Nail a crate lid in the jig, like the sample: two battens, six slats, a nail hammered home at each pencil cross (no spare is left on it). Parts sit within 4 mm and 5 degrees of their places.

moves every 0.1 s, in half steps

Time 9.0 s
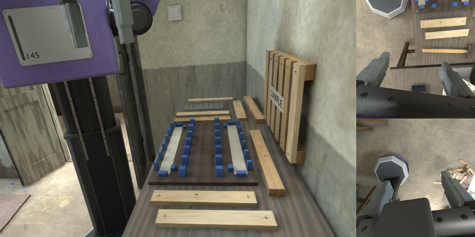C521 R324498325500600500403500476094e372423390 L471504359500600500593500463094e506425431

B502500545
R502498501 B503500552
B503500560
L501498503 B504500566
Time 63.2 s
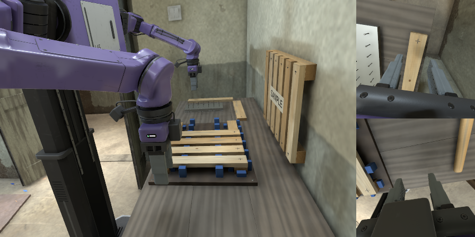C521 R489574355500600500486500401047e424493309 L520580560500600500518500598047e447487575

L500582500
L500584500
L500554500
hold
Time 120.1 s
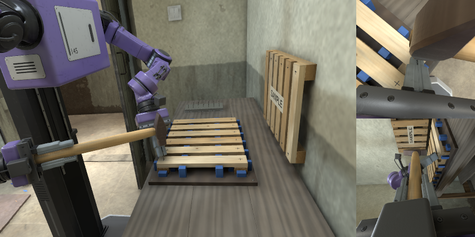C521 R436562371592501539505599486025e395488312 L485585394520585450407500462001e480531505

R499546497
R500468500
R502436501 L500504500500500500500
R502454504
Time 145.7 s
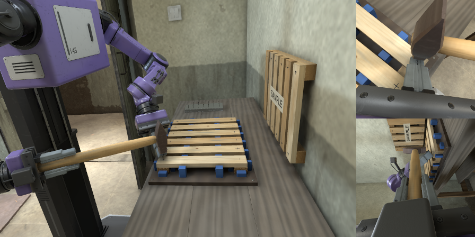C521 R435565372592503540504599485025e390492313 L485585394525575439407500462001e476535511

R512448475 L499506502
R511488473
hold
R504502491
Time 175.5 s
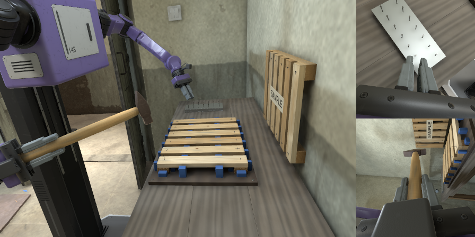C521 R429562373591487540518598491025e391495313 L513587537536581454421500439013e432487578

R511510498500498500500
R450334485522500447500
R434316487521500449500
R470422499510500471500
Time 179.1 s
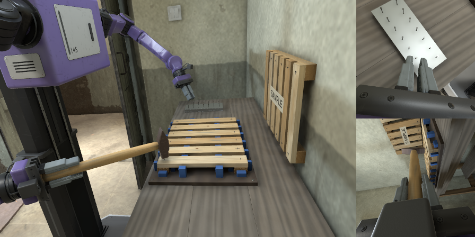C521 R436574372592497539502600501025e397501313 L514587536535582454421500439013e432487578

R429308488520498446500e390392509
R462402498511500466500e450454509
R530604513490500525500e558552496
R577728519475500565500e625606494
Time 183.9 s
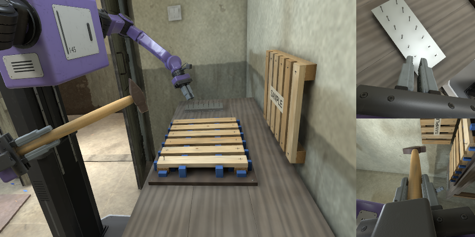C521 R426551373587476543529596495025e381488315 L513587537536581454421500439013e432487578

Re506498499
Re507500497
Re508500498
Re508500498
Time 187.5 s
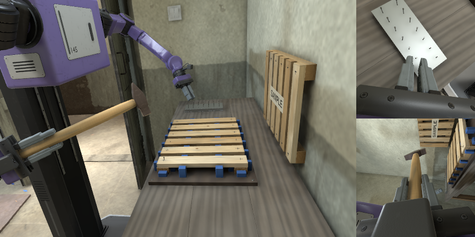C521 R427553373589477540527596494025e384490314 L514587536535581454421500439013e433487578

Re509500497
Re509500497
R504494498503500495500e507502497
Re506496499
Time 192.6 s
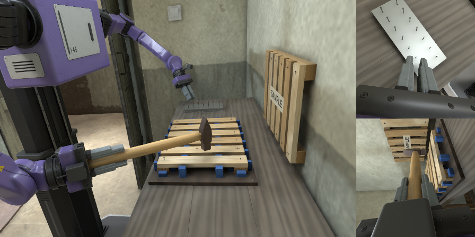C521 R466567370592502538504599485025e392494313 L514587536535581454421500439013e433487578

R498494499
hold
R480486501504500491500
R447472503507500486500
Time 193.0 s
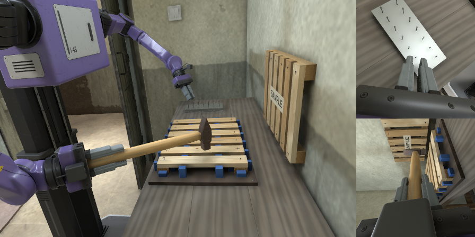C521 R465567370592501538505599485025e392493313 L514587536535581454421500439013e433487578

R412458505511500481500
R389450507513498477500
R381448508513498477500
R380446510513498477500
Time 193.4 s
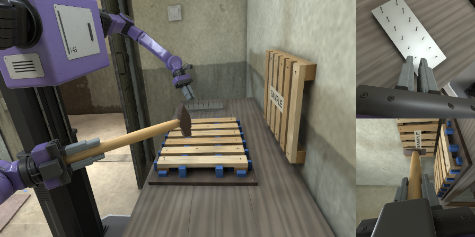C521 R450560370592490539515598491025e385491314 L513587536535581454421500439013e433487578

R381446511513498477500e481488504
R381446511513498477500e491494503
R400454509512498479500e499498502
R433468505e500502500
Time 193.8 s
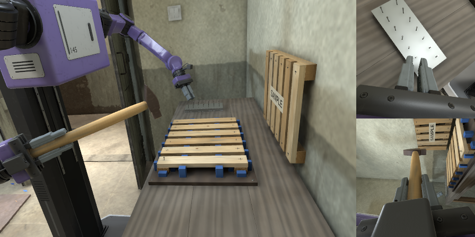C521 R432553372590478538525597497025e381489315 L514587536535581454421500439013e433487578

R479520505501500503500e543526490
R522596507489500527500
R551666511480500547500e662596487
R564706512475498558500e670608502
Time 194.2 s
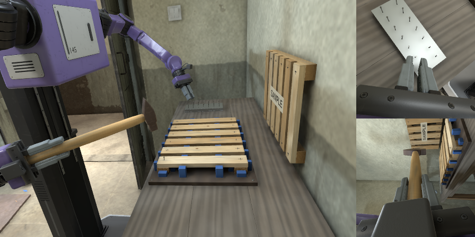C521 R431563373592490538514599493025e392495313 L513587537535581454421500439013e432487578

R551662511482498544500e625586512
R509522504499498502500
R460396495512500475500
R432298485523502448500e338386493
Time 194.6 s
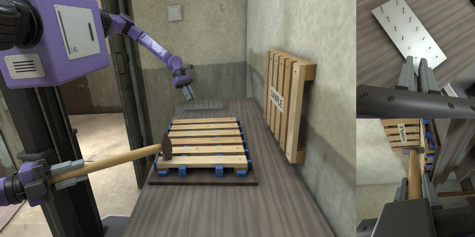C521 R437575374592499540506599490026e404503313 L514587537535582454421500439013e432487578

R432310490521500449500e339394502
R454376493
R502516501498498503500
R548646508483500542500e611576493
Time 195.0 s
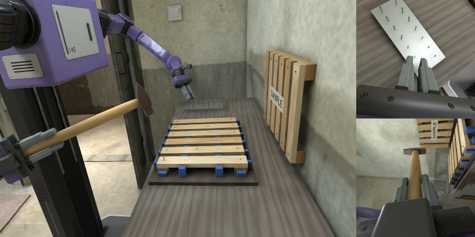C521 R428554373590478538525597497025e385491314 L513586537536581454421500439013e433487578

R576738513473500569500e659616502
R546644510483500539500
R490458500507500483500
R436320490520500453500
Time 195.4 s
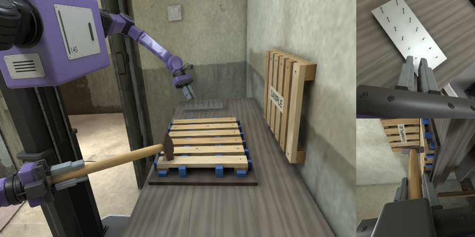C521 R437576374592499540505599490025e403504314 L514587536535582454421500439013e433487578

R436314490519500450500
R455372496
hold
hold
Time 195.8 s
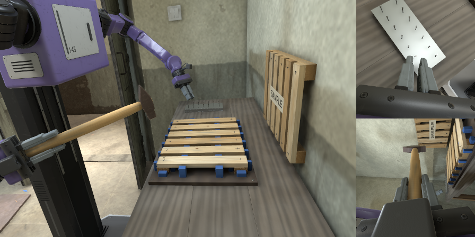C521 R428554373590478539525597497025e386491314 L513587537536581454421500439013e433487578

hold
hold
R496492499503502492500
R497492501504500491500
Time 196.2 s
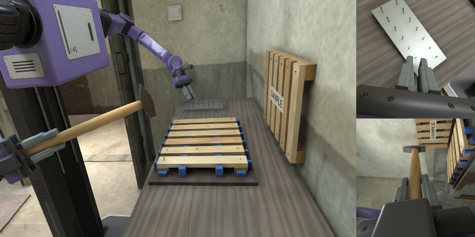C521 R428553372590478538525597497025e385490314 L513587536535581454421500439013e433487578

hold
hold
hold
hold
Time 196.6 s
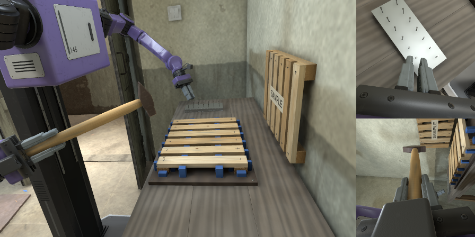C521 R429553372589477539526597498025e386491313 L514587536535581454421500439013e433487578

R500494500502500494500
R498492499500500493500
R488488497492500487500
R476484496484500484500
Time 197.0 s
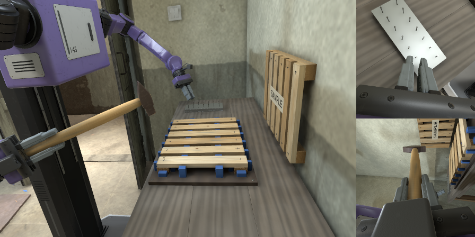C521 R428553372589476539527596497025e386491313 L514587536535581454421500439013e433487578

R476484496
R493510500489500498500
R532606507484500528500
R568712517474500560500e637604494
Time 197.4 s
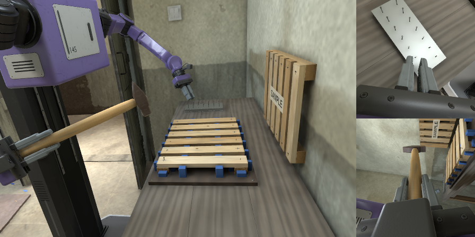C521 R426556372589480541527596489025e386491313 L513587537535581454421500439013e433487578

R570714518474500560500e635602500
R522556507495500514500e534528499
R461366490519500457500
R429298483523502445500
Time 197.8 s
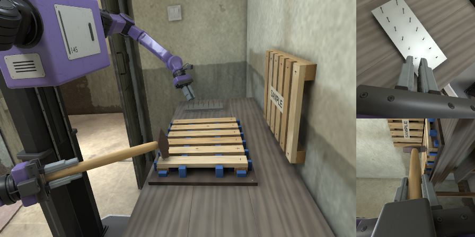C521 R433573373591498542510598483026e398501313 L514587536535582454421500439013e433487578

R441326487
R487470501506500485500
R546640510486500539500
R580734518474500567500e635608500
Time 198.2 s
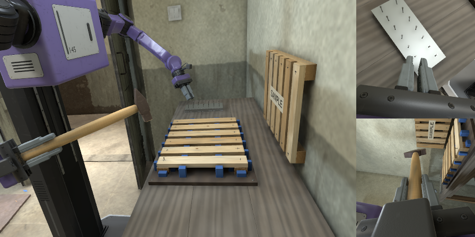C521 R428560373590485540522597487025e390494313 L513587537536581454421500439013e433487578

R540612508487498530500e562548498
R475408495513498467500e446454502
R432316485518504452500
R442334489518504456500
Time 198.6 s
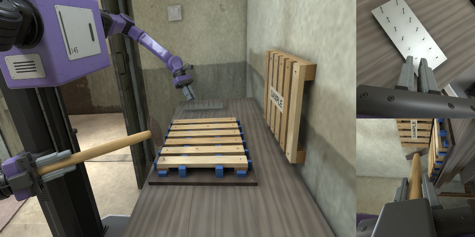C521 R430564372590488542519597486025e391496313 L514587536535582454421500439013e432487578

R466412496510500475500
R492464497
hold
hold
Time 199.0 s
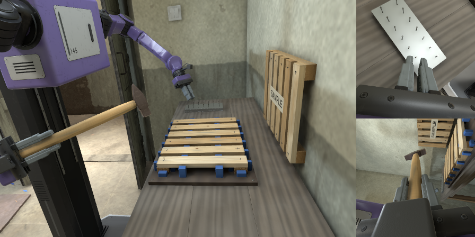C521 R426554372589479541527596489025e384489314 L514587536535581454421500439013e432487578

R497494501
R496494502503500492500
R499496502503500492500
hold
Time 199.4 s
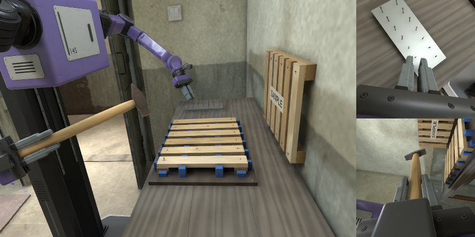C521 R426553372589478541528595489025e385489314 L513587537535581454421500439013e432487578

R503496499
hold
R500494500505500493500
hold
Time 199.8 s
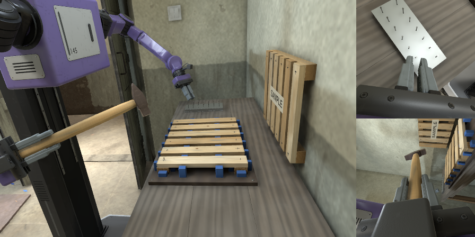C521 R426553372589478541529595489025e385490314 L513587536535581454421500439013e432487578

R527506496509500501500
R567522490515500513500
R602536485524500526500
R622542481529502529500
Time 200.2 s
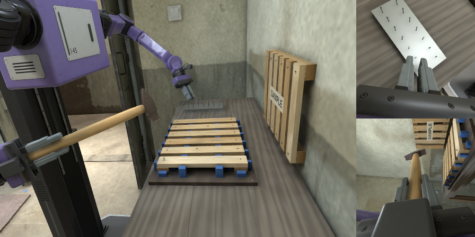C521 R433557371590483540521598494025e385490314 L513587536535581454421500439013e432487578

R630544480532502531500
R633544479532502531500
R616558482530502527500
R589576486524502519500e585552493
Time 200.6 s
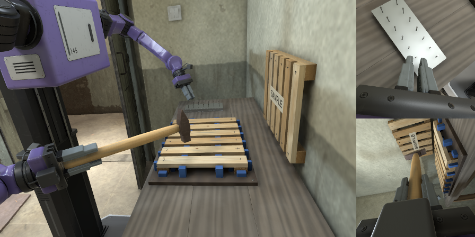C521 R453565368593496537501600509025e388492313 L514587536535581454421500439013e432487578

R556576492515502510500e597554493
R529558496e576544499
R512532501506500499500e543526500
R502512501503500495510e520510499
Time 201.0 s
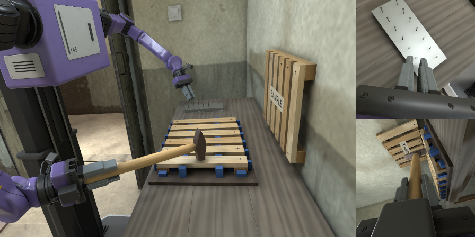C521 R461575367593500536494599515025e400499313 L514587536535582454421500439013e433487578

R499502502501500498505e512506501
Re510500500
R504502501493500500500
R511500505483498493500
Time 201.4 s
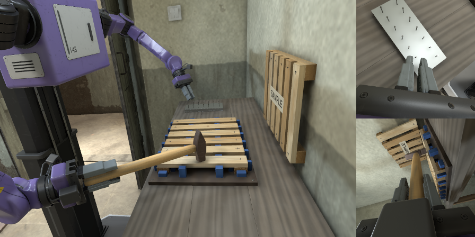C521 R460576367593500536495599515030e401500313 L513587536535581454421500439013e433487578

R518500510472498488500
R521500512467498485500
R521498512464498485500
R521498512464498485500
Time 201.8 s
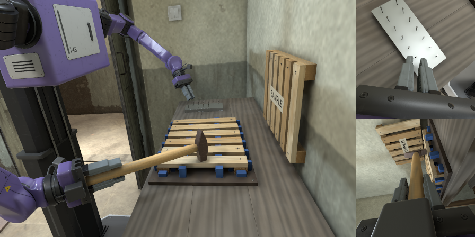C521 R463576368593499537502600499030e403500313 L513587536535581454421500439013e433487578

R518498510472500488500
R512500508481500492500
R505500503
hold
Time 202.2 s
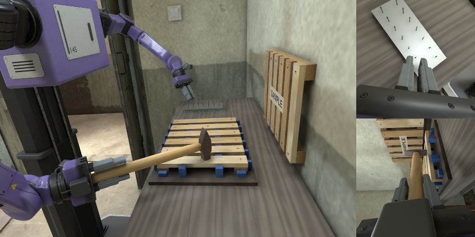C521 R465576370593499538507599486030e404501313 L513587536535581454421500439013e433487578

hold
R500500500500500500470
hold
hold
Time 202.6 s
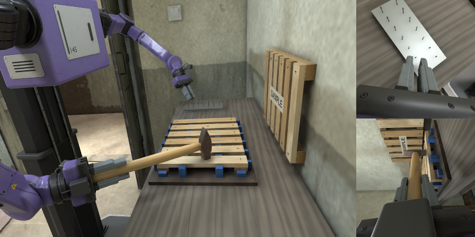C521 R465576370593500538506599485025e404501313 L514587536535581454421500439013e433487578

hold
R500498500501500498500
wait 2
R501474498
R500440500
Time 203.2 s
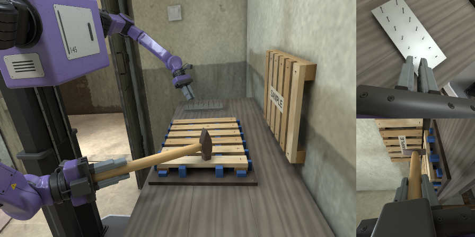C521 R466576370592501538505599485025e404500313 L514587536535581454421500439013e433487578

R500428500
R499440502
R499464502
hold
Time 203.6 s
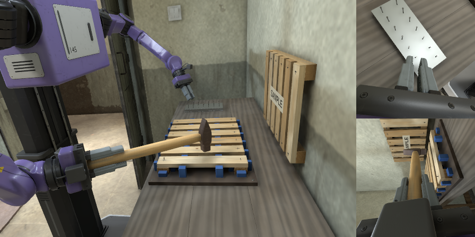C521 R465567370592502538504599485025e393494312 L513587537535581454421500439013e433487578

R503492499
hold
hold
hold
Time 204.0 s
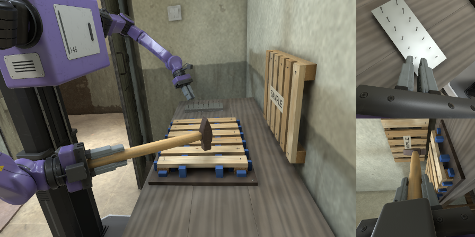C521 R466567370593502538504599485025e392493313 L514587536535581454421500439013e433487578

R463480501503500488500
R427466504505498482500
R395454506507498476500
R381450508508498474500
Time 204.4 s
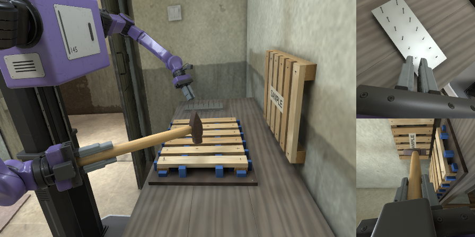C521 R457563370592495539511599487025e389492313 L514587536535581454421500439013e433487578

R378448509508498474500
R378448509510498475500
R379448507509498477500
R383448508509498477500e496496499
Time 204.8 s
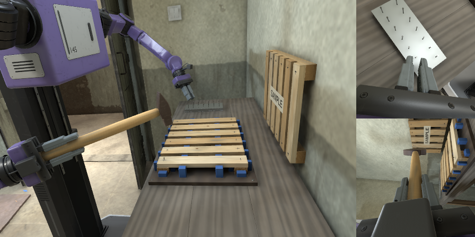C521 R438556371590482539523597491025e383489314 L514587536535581454421500439013e433487578

R413460506505500482500e506502499
R455492506503500492500
R515594510490500525500
R561704517476500556500
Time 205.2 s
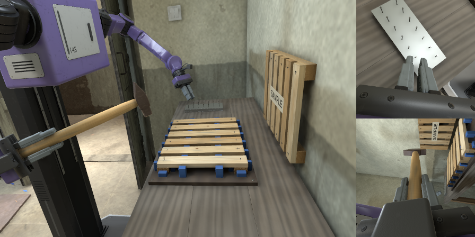C521 R428555372590480538525596491025e386491314 L513587536535581454421500439013e433487578

R571728520473498564500
R528578509491498520500
R468390493515498464500
R429302483521500449500e352390496
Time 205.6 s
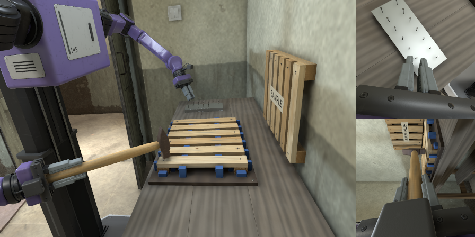C521 R435573373592497540510598485026e401502313 L514587536535582454421500439013e433487578

R437322489519500450500
R475440498505500482500
R535610509487500533500e575554496
R578736517473500569500e645616504
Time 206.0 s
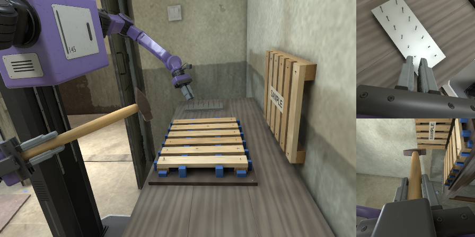C521 R429558372591483539522597490025e388493313 L513587537536581454421500439013e433487578

R551650513483498542500
R488456499507498483500
R436324488519500450500
R434324487517502454500
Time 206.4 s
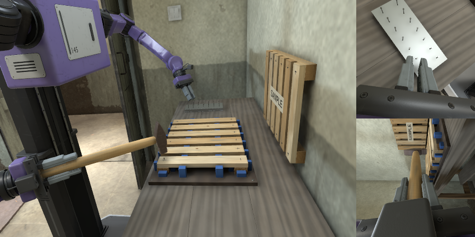C521 R433567373591491540515598487025e395498313 L514587536535582454421500439013e433487578

R459388496513500467500
R484454499
hold
hold
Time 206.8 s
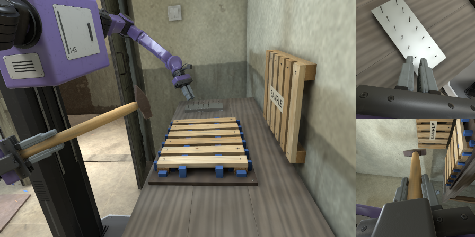C521 R428554372590479539526596492025e384490314 L514587536535581454421500439013e432487578

R498492499503500492500
hold
R499494502503500492500
R503496499503500492500
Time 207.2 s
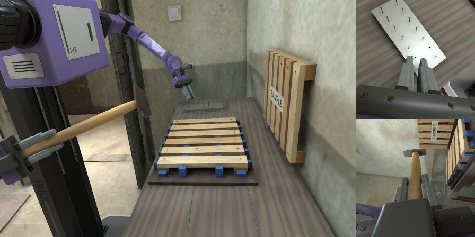C521 R428553372589478539527596492025e385490314 L513587536535581454421500439013e433487578

hold
hold
hold
R497486498505500493500
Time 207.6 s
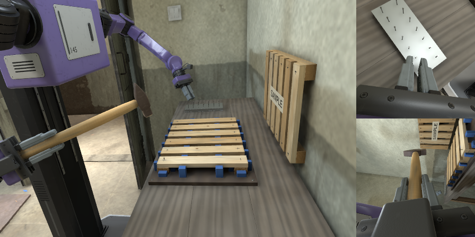C521 R428553372589477539528596492025e386491313 L514587536535581454421500439013e433487578

R499498497505500496500
R528590505495502525500
R563702514479500559500e629598499
R567714519477498562500e628598505
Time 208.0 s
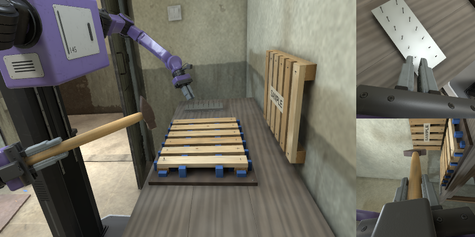C521 R431564372592489538516598489025e394497313 L513587537535581454421500439013e433487578

R520554506495498511500e532526500
R460360492520500453500
R429300483522502447500
R443330488521502449500
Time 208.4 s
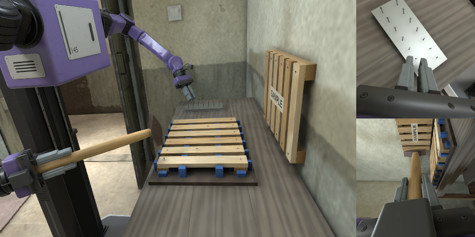C521 R431562372591487539518598491025e391495313 L514587536535582454421500439013e433487578

R490482500503500488500
R547648513485500540500
R578736517474498567500e625606505
R536602508489498527500e550544501
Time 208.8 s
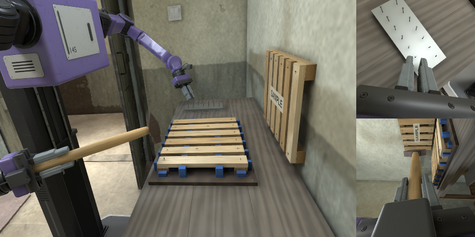C521 R433572373592497539509599487025e398500313 L513587536535581454421500439013e432487578

R470390491515500464500
R428300485523500445500
R440324488519500450500
R492484502500500493500
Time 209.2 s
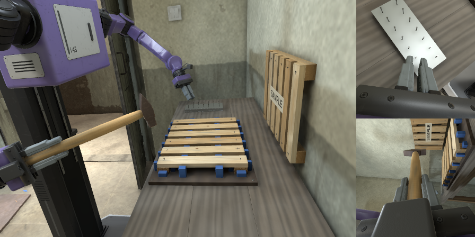C521 R428555372590478538526596494025e389493313 L513587537535581454421500439013e433487578

R551662513481500545500
R575726517473500564500
R529580508491498520500
R464376492515498460500
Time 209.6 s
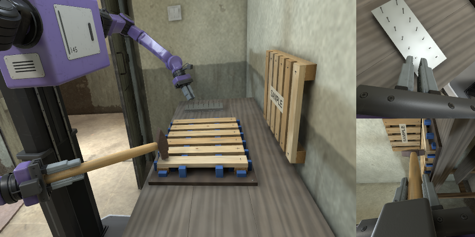C521 R437577373592498540508599486026e402504314 L514587536535582454421500439013e433487578

R432316485521500451500
R446344490518502452500
R473424496
hold
